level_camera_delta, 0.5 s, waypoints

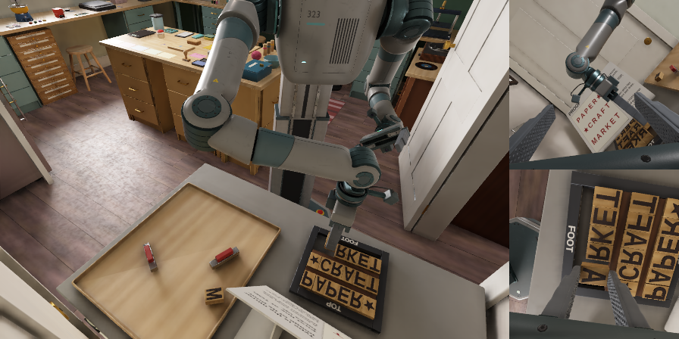R 230 624 428, 0 100 0, -43 0 -90, 44. L 352 471 607, -54 -15 -83, -67 67 32, 128. Base. Camera 1530, 1 66 75, 100 -2 0

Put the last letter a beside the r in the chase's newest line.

R500524500499500500490 B500500500
